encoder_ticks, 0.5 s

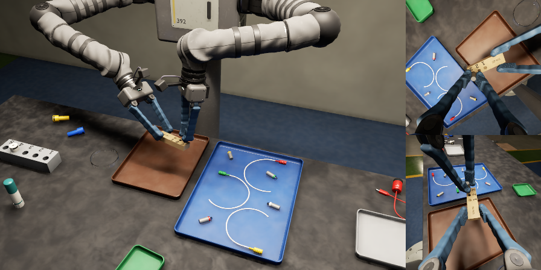R joints 85 37 -100 110 -126 32 0, 558 51 976, 36 73 -59, 93 -28 23, 29. L joints 99 37 -98 103 -122 92 -13, 569 131 995, 23 -6 -97, -78 -61 -14, 11. Camera 1322 423 1651, -74 -24 -63, -30 95 -1
3019,2467,915,3303,618,2410,2043,29,3174,2466,929,3224,661,3096,1904,11

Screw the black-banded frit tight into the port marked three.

3021,2466,913,3302,625,2408,2038,19,3247,2452,832,3225,738,3009,1132,0
